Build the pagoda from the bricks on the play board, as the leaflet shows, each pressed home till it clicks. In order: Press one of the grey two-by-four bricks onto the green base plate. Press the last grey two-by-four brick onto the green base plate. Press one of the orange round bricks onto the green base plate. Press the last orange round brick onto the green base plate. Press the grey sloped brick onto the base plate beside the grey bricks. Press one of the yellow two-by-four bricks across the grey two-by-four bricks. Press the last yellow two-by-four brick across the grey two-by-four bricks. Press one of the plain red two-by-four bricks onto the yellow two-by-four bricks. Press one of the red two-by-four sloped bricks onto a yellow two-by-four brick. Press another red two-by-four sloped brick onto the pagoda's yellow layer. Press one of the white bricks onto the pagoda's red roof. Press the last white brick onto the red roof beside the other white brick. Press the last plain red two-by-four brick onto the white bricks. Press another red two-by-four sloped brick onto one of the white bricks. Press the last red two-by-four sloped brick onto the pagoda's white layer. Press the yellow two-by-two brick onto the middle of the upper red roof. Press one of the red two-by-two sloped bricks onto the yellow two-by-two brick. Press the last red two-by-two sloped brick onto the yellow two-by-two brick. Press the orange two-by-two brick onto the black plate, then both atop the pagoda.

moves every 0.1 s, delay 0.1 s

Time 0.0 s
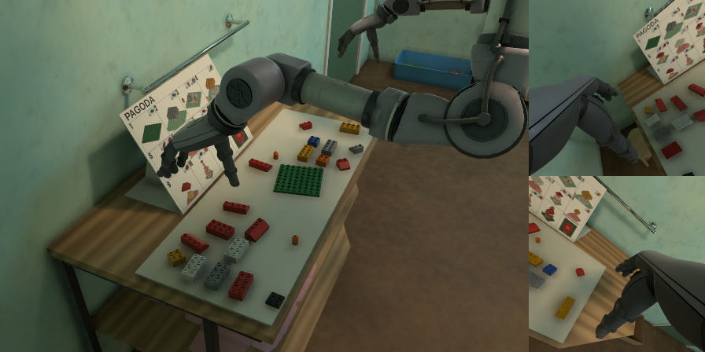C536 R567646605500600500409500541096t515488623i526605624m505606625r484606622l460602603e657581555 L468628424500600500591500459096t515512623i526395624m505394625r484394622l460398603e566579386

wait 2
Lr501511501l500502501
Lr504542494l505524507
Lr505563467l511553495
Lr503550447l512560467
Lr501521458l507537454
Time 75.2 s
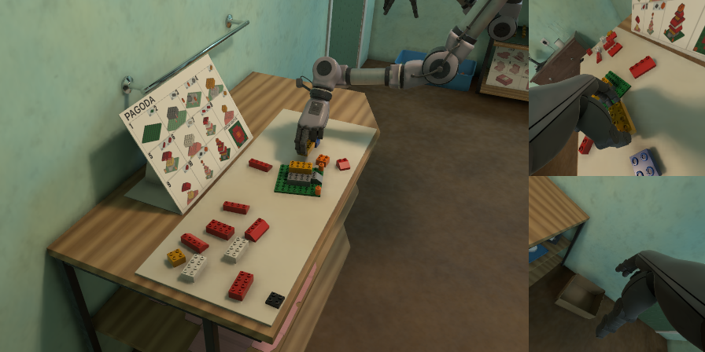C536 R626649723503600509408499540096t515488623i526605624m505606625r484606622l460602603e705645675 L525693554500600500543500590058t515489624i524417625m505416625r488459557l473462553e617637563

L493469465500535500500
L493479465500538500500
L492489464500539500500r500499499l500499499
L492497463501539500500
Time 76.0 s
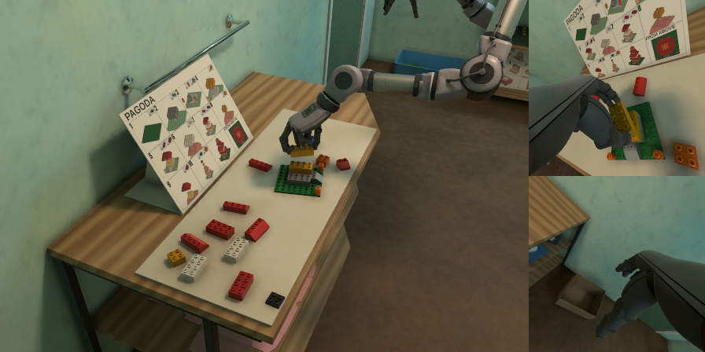C536 R626650723503600509408499540096t515488623i526605624m505606625r484606622l460602603e705645675 L519680526501600499599499510058t515489624i524417625m505416625r488457555l472460550e624624518

L496514482501517501500
L497512490500509501500
L499506496500503500500
hold
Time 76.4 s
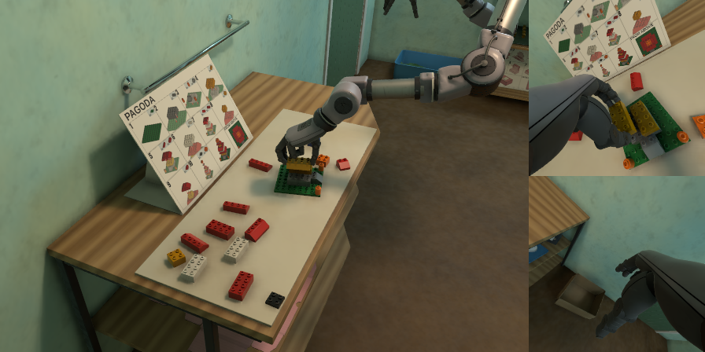C536 R626650723503600509408499540096t515488623i526605624m505606625r484606622l460602603e705645675 L518685519500600499599500484058t515489624i524417625m505416625r488457555l472460550e621619514

hold
hold
hold
L500501500
hold
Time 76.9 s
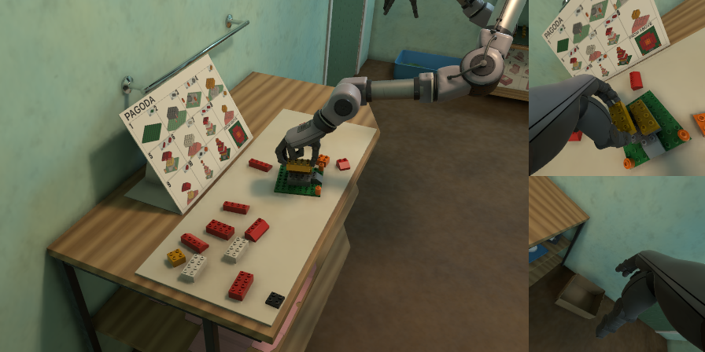C536 R626650723503600509408499540096t515488623i526605624m505606625r484606622l460602603e705645675 L518686518500600500599500484058t515489624i524417625m505416625r488457555l472460550e621619514

hold
hold
L502503500
L503506499
L503511499
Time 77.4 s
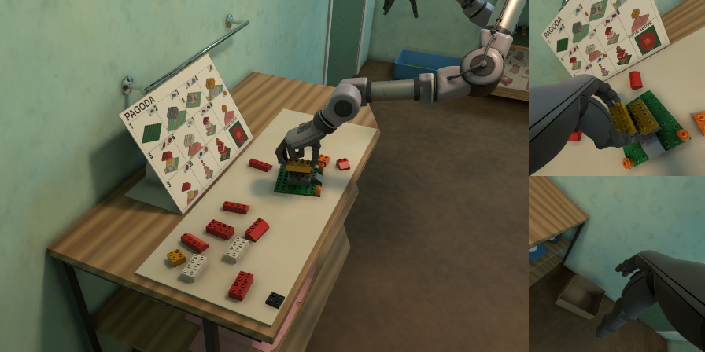C536 R626650723503600509408499540096t515488623i526605624m505606625r484606622l460602603e705645675 L518687518500600500599500484058t515489624i524417625m505416625r488457555l472460550e621620514

L501513500
L500512502499500501500
L500508502
L501506502
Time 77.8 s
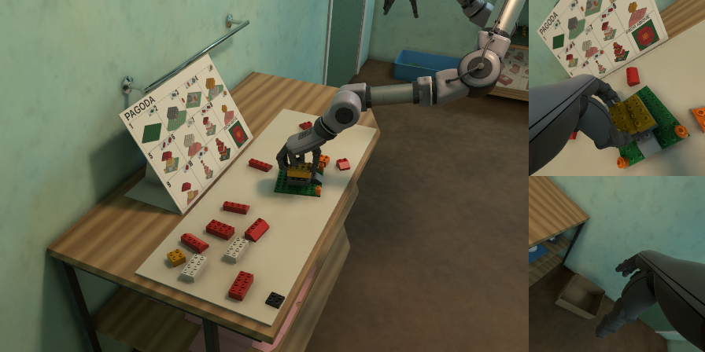C536 R626650723503600509408499540096t515488623i526605624m505606625r484606622l460602603e705645675 L518691519499600499599500484058t515489624i524417625m505416625r488457555l472460550e621622517

L500504501
L500503500
L500503500
hold
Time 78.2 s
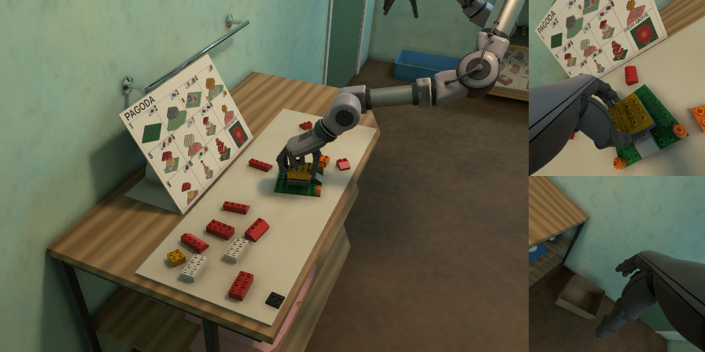C536 R626650723503600509408499540096t515488623i526605624m505606625r484606622l460602603e705645675 L519693519499600499599501484058t515489624i524417625m505416625r488457555l472460550e621623518

hold
hold
Lt505466493
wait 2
L502504500501500499500
L503507500
L504511501
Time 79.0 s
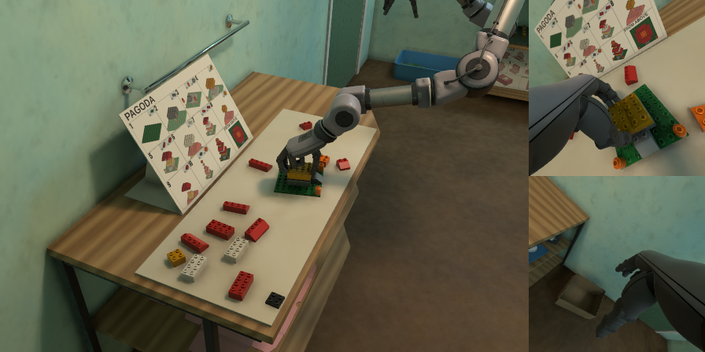C536 R626650723503600509408499540096t515488623i526605624m505606625r484606622l460602603e705645675 L519693519500600499599500483058t516489624i524417625m505417625r488457555l472460550e621623519

L506514501500499499500
L506515501500499498500t502465493m500516497
L507515501
hold
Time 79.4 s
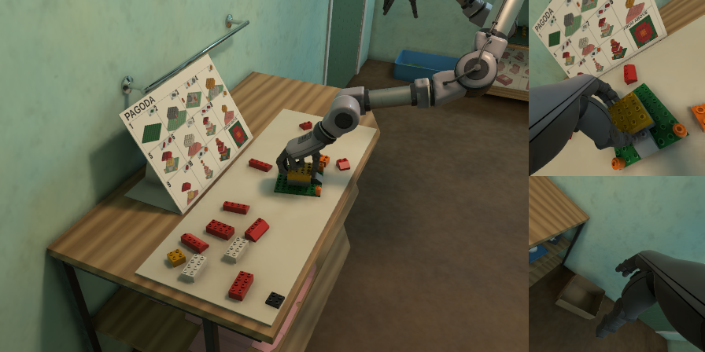C536 R626650723503600509408499540096t515488623i526605624m505606625r484606622l460602603e705645675 L518694519500600499599500484057t515490624i524417625m505417625r488457555l472460550e621623519

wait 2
L506510501t501482498i499509500m500508499
L504507501500500499500t501500500i500501500m500501500
L502504500t500501500i500499500m500499500
L501501500500500500500
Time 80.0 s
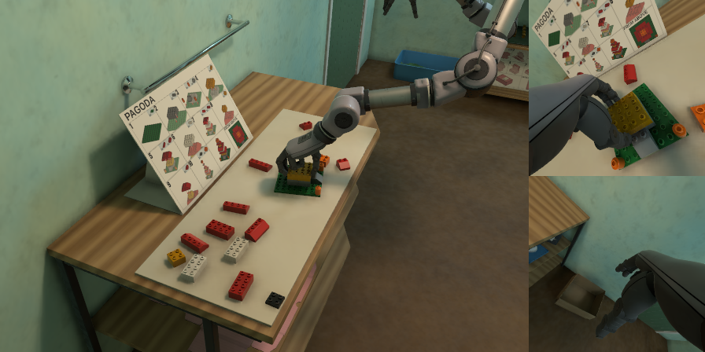C536 R626650723503600509408499540096t515488623i526605624m505606625r484606622l460602603e705645675 L519695519500600499599500484060t515491624i524416625m505416625r488457555l472460550e620623519

L500498500t500501500
L499497499i500499500m500499500
L499494500t500504500i500496500m500496500
L499491500t500508500i501492500m500492500r500502505l500501504
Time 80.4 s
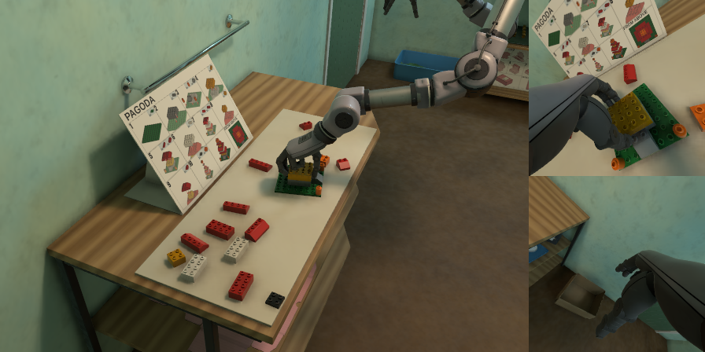C536 R626649723503600509408499540096t515488623i526605624m505606625r484606622l460602603e705645675 L519694519500600499599500484063t515493624i524415625m505414625r488457555l472460550e620623519

L501484498500499500500t500511499i501491500m500490500r500503506l501502506
L504476493500494500500t500506500i500495500m500494500r500502508l501502507
L514476478500481500500t500501500i500499500m500498500r500501506
L523481463501468500500m500501500l500500503
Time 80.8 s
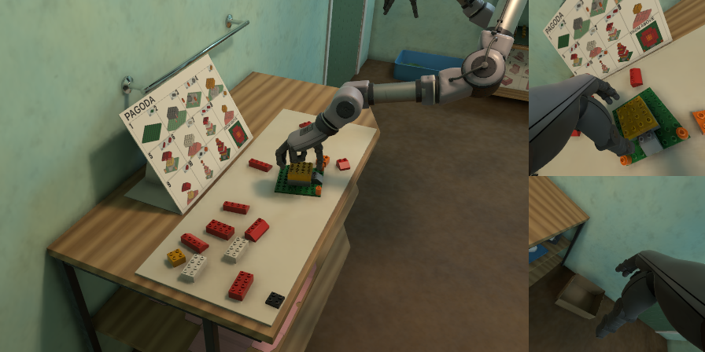C536 R626649723503600509408499540096t515488623i526605624m505606625r484606622l460602603e705645675 L519686517500600499600500490082t515503624i525406625m505405625r489460563l473462557e622620515

L530491454501460500500
L531499452500458500500t500499500r500500501l500500501
L531505452500457500500
L532507450500455500500
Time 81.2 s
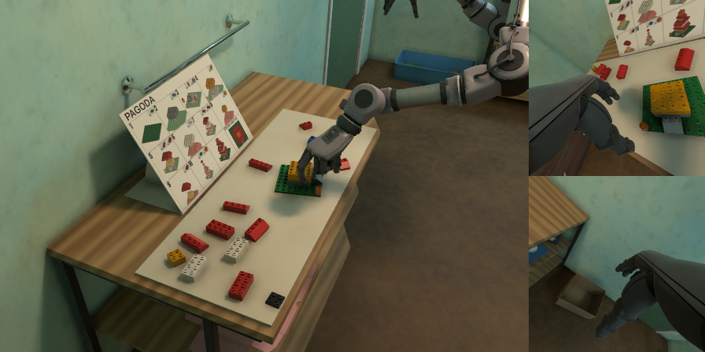C536 R626650723503600509408499540096t515488623i526605624m505606625r484606622l460602603e705645675 L532683498500600500589500545080t515501624i525406625m505406625r489460566l473462559e632613502

L531508450500456500500
L531510449500456500500
L530512453500459500500
L527513459499464499500
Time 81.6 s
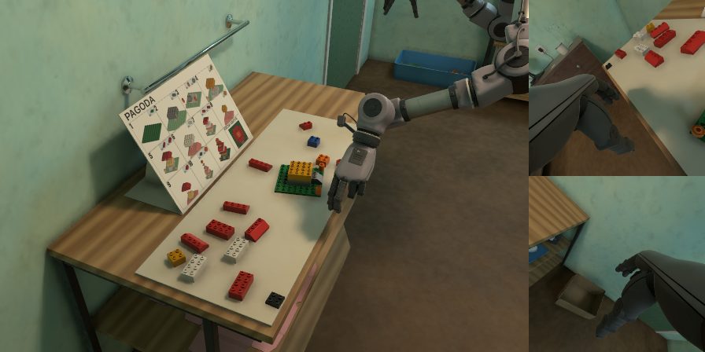C536 R626650723503600509408499540096t515488623i526605624m505606625r484606622l460602603e705645675 L545686478499600501546500589079t515500624i525406625m505406625r489460566l473462559e635610499

L520515469499472499500
L512516481500482499500
L507512491500491499500
hold
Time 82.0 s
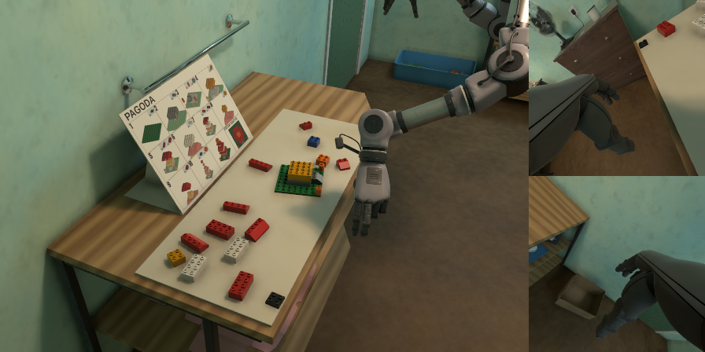C536 R626650723503600509408499540096t515488623i526605624m505606625r484606622l460602603e705645675 L552692467500600501513499599079t515500624i525406625m505406625r489460566l473462559e632613503

L501501499499499500500
hold
hold
B500501500
B500505498
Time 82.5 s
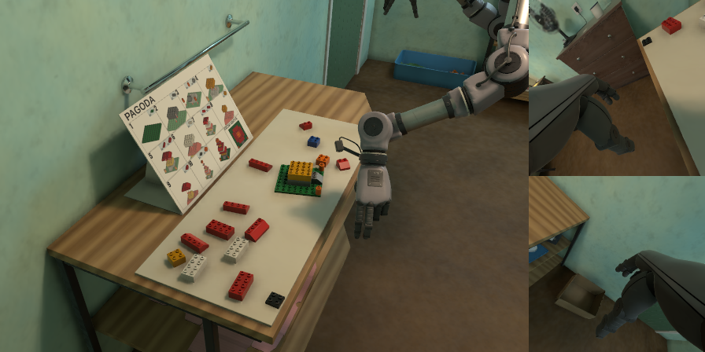C536 R626650723503600509408499540096t515488623i526605624m505606625r484606622l460602603e705645675 L552693466500600500511500599079t515500624i525406625m505406625r489460566l473462559e632615504

B498514494
B497524490
B496535486
B495545482
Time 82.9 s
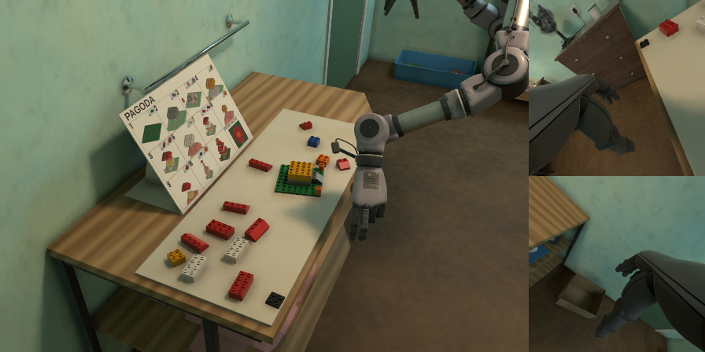C536 R627649720503600509409499542096t515488623i526605624m505606625r484606622l460602603e704645670 L549693464500600500513500599079t515500624i525406625m505406625r489460566l473462559e629615500

B494553478
B494560475
B493565473
B493568472
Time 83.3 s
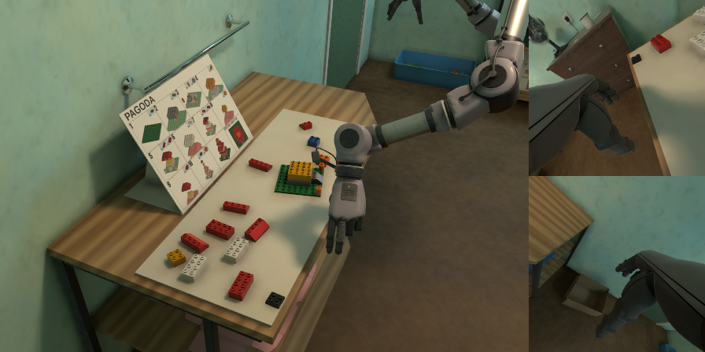C536 R626649703504600509412499547096t515488623i526605624m505606625r484606622l460602603e701645649 L533693452500600500519500598079t515500624i525406625m505406625r489460566l473462559e615615484

B493569471
B493571470
B493568472
B493566473
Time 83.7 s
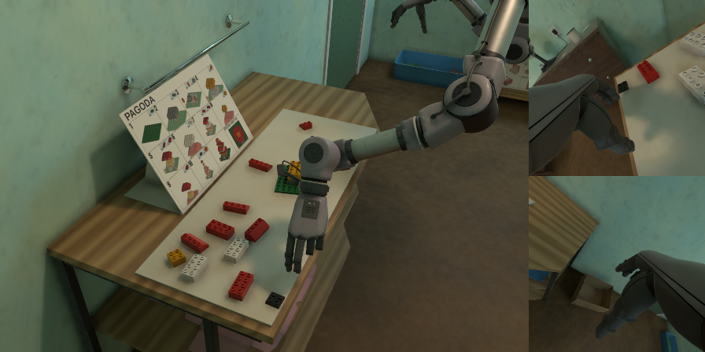C536 R624650680504600508416499554096t515488623i526605624m505606625r484606622l460602603e695645620 L511693438500600499527501596079t515500624i525406625m505406625r489460566l473462559e595615463

B494560475
B494553478
B495546481
B496537485
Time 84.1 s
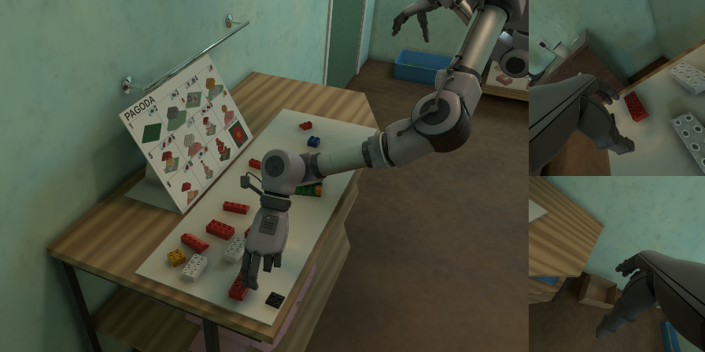C536 R621650660505600508420499560096t515488623i526605624m505606625r484606622l460602603e687645595 L490693427500600500534501594079t515500624i525406625m505406625r489460566l473462559e576615446

B497527489
B498515493
hold
hold
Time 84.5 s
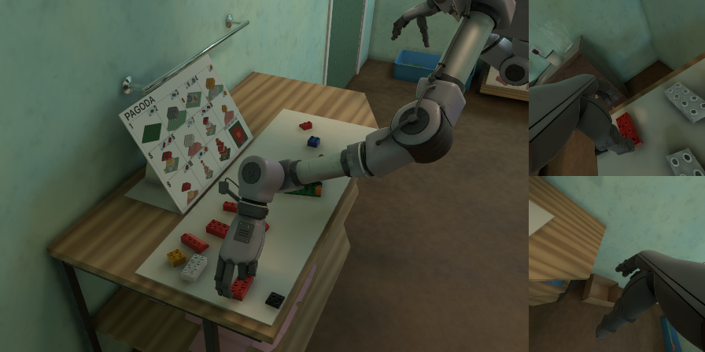C536 R618650650505600508422499563096t515488623i526605624m505606625r484606622l460602603e682645583 L479692422500600500537501593079t515500624i525406625m505406625r489460566l473462559e566615438

hold
hold
hold
L506502504
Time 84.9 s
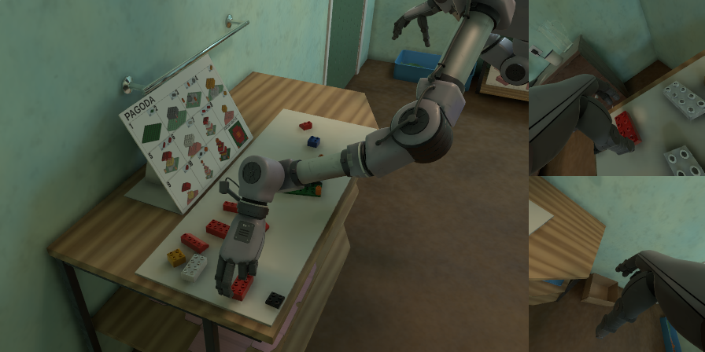C536 R619650651506600508422499563096t515488623i526605624m505606625r484606622l460602603e682645584 L480693423500600500537500593079t515500624i525406625m505406625r489460566l473462559e566615438

L511504509
L510504507
hold
hold
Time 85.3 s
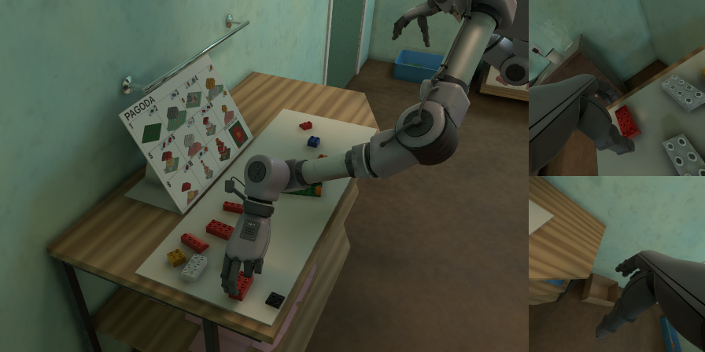C536 R619650651506600508422499563096t515488623i526605624m505606625r484606622l460602603e682645583 L483694425500600500537501593079t515500624i525406625m505406625r489460566l473462559e568615437

hold
hold
hold
hold
L499508499501499499500t500495500i500504500m500504500
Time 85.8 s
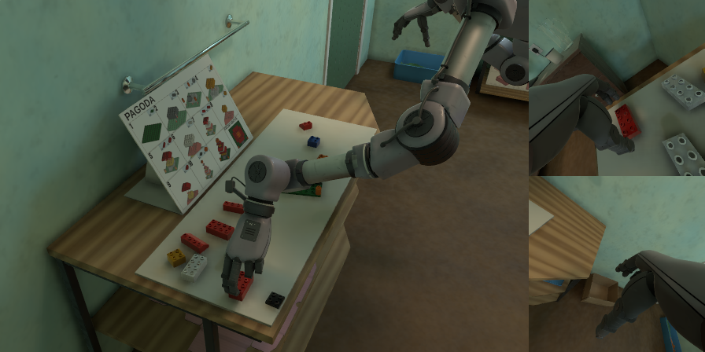C536 R619650651506600508422499563096t515488623i526605624m505606625r484606622l460602603e682645583 L483694425500600500537500593079t515500624i525406625m505406625r489460566l473462559e568615437

L499516498t500494500i499506500m500506500
L500517499t500494500
L501511500t500494500i499506500m500505500
L500506500t500495500i499505500m500505500
